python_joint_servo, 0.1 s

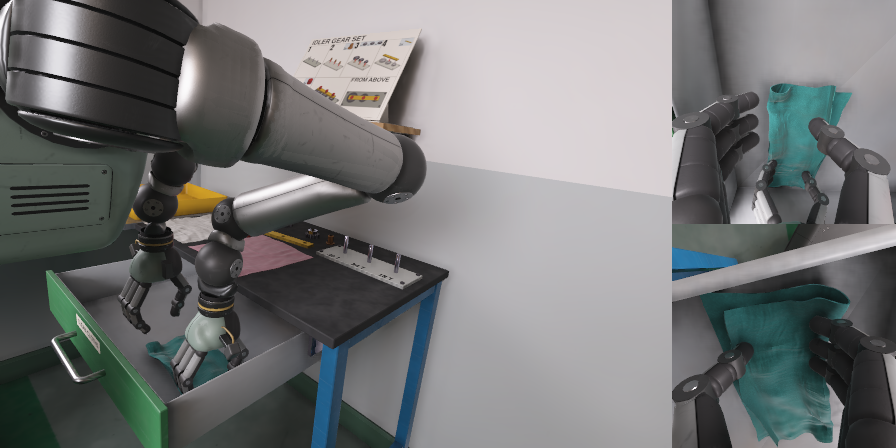R joints 81 11 -122 123 -64 -23 26, 268 -48 686, -5 1 -100, -99 14 5, 55, tips 0 -40 145, 23 33 146, 0 33 147, -23 33 147. L joints 90 19 -121 142 -70 -24 29, 248 117 757, 1 1 -100, 100 -1 1, 50, tips 0 34 145, 23 -33 147, 0 -33 146, -23 -33 147. Torso joints 665. Base. Camera -30 -536 1153, 76 60 -25, 64 -76 11
right.servo_j([1.419, 0.191, -2.132, 2.140, -1.110, -0.393, 0.453])
right.gripper.move(0.055)
right.move_thumb(0.000, -0.040, 0.145)
right.move_index(0.023, 0.033, 0.146)
right.move_middle(0.000, 0.033, 0.147)
right.move_ring(-0.023, 0.033, 0.147)
left.servo_j([1.577, 0.328, -2.118, 2.479, -1.225, -0.418, 0.499])
left.gripper.move(0.050)
left.move_thumb(0.000, 0.034, 0.145)
left.move_index(0.023, -0.033, 0.147)
left.move_middle(0.000, -0.033, 0.146)
left.move_ring(-0.023, -0.033, 0.147)
torso.move(0.665)
base.move(0.000, 0.000, 0.000)

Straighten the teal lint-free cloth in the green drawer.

right.servo_j([1.419, 0.192, -2.133, 2.139, -1.108, -0.399, 0.450])
right.gripper.move(0.067)
right.move_thumb(0.000, -0.046, 0.145)
right.move_index(0.023, 0.038, 0.146)
right.move_middle(0.000, 0.039, 0.147)
right.move_ring(-0.023, 0.038, 0.147)
left.move_thumb(0.000, 0.035, 0.145)
